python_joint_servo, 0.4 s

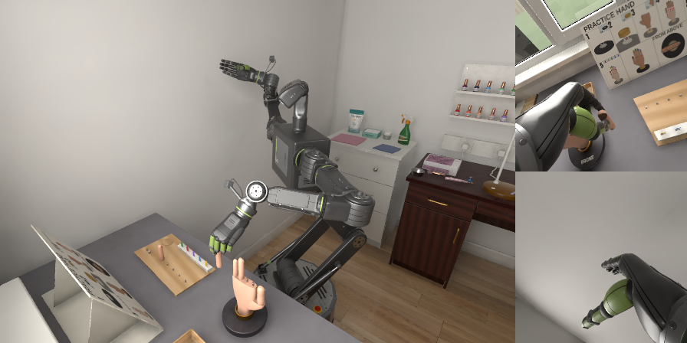R joints 28 112 51 137 -114 81 -19, 273 -279 673, 88 39 27, 37 -92 14, 96, tips 15 -12 123, 21 106 124, 4 106 125, -13 107 122, -28 104 102. L joints 98 90 -93 119 -121 67 -104, 455 431 185, 20 -17 -97, -80 -60 -6, 5, tips 15 -33 124, 15 -62 125, 7 -45 63, -10 -43 56, -22 -42 51. Torso joints 358. Base. Camera 535 1161 789, -25 -87 -42, -96 27 1
right.servo_j([0.496, 1.950, 0.890, 2.393, -1.989, 1.412, -0.324])
right.gripper.move(0.096)
right.move_thumb(0.015, -0.012, 0.123)
right.move_index(0.021, 0.106, 0.124)
right.move_middle(0.004, 0.106, 0.125)
right.move_ring(-0.013, 0.107, 0.122)
right.move_little(-0.028, 0.104, 0.102)
left.servo_j([1.718, 1.570, -1.622, 2.072, -2.106, 1.171, -1.822])
left.gripper.move(0.005)
left.move_thumb(0.015, -0.033, 0.124)
left.move_index(0.015, -0.062, 0.125)
left.move_middle(0.007, -0.045, 0.063)
left.move_ring(-0.010, -0.043, 0.056)
left.move_little(-0.022, -0.042, 0.051)
torso.move(0.358)
base.move(0.000, 0.000, 0.000)

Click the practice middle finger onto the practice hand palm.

left.servo_j([1.879, 1.798, -1.544, 2.137, -1.934, 1.322, -2.039])
left.gripper.move(0.000)
left.move_thumb(0.017, -0.048, 0.119)
left.move_index(0.018, -0.048, 0.120)
left.move_middle(0.006, -0.044, 0.064)
left.move_ring(-0.010, -0.042, 0.056)
left.move_little(-0.021, -0.041, 0.051)
